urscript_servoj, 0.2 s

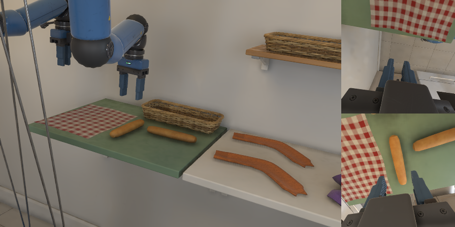R joints -14 3 100 0 -103 17, 442 -122 914, 0 0 -100, -4 -100 0, 54. L joints -1 8 103 0 -110 -88, 478 209 963, 0 0 -100, -100 -1 0, 20. Torso joints 801. Base. Camera -545 -754 1234, 86 41 -31, 46 -88 10
servoj([-0.2508, 0.0523, 1.7373, 0.0036, -1.7897, 0.2918]) # right
rq_move(109) # right
servoj([-0.0174, 0.1378, 1.7907, -0.0008, -1.9263, -1.5399]) # left
rq_move(201) # left
set_torso([0.801])
set_base([0.000, 0.000, 0.0000])

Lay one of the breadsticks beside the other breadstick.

servoj([-0.2504, 0.0549, 1.7525, 0.0037, -1.8066, 0.2913]) # right
servoj([-0.0171, 0.1411, 1.8045, -0.0008, -1.9431, -1.5401]) # left
set_torso([0.776])
